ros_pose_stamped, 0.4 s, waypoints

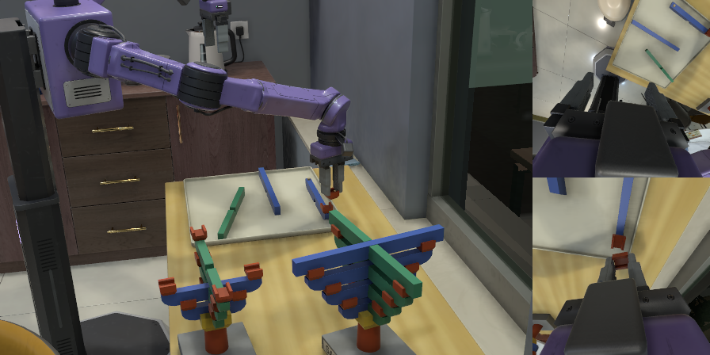R 554 -457 99, 0 0 -100, 99 10 0, 26. L 420 -54 402, 0 0 -100, 0 -100 0, 94. Base. Camera -189 -1789 772, 36 85 -39, 91 -41 -4
right_pose: {position: {x: 0.5539, y: -0.4575, z: 0.0995}, orientation: {x: 0.670, y: 0.742, z: 0.002, w: 0.001}}
right_gripper: {position: 0.0257}
left_pose: {position: {x: 0.4204, y: -0.0539, z: 0.4023}, orientation: {x: -1.000, y: -0.001, z: 0.000, w: 0.000}}
left_gripper: {position: 0.0940}
base: {forward: 0.0000, left: 0.0000, turn_left: 0.000}

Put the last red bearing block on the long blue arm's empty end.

right_pose: {position: {x: 0.5746, y: -0.3673, z: 0.1175}, orientation: {x: 0.469, y: 0.883, z: 0.000, w: 0.000}}
right_gripper: {position: 0.0000}
left_pose: {position: {x: 0.4209, y: -0.0538, z: 0.4021}, orientation: {x: -1.000, y: -0.001, z: 0.000, w: 0.000}}
